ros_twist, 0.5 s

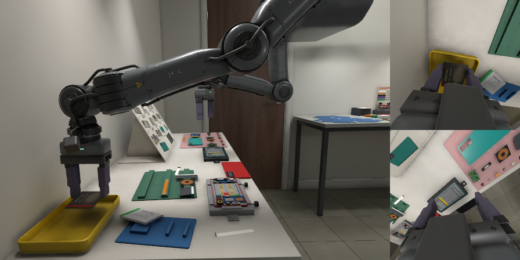R 329 -250 163, 0 0 -100, -50 -87 1, 94. L 627 278 51, 2 0 -100, -100 1 -2, 57. Base. Camera 377 775 273, 0 -99 -17, -100 0 -3

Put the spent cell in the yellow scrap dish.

right_twist: {linear: {x: 0.000, y: 0.000, z: 0.000}, angular: {x: 0.00, y: 0.00, z: 0.00}}
right_gripper: {position: 0.094}
left_twist: {linear: {x: 0.007, y: 0.002, z: -0.057}, angular: {x: 0.01, y: -0.03, z: 0.00}}
left_gripper: {position: 0.055}
cmd_vel: {linear: {x: 0.000, y: 0.000}, angular: {z: 0.000}}
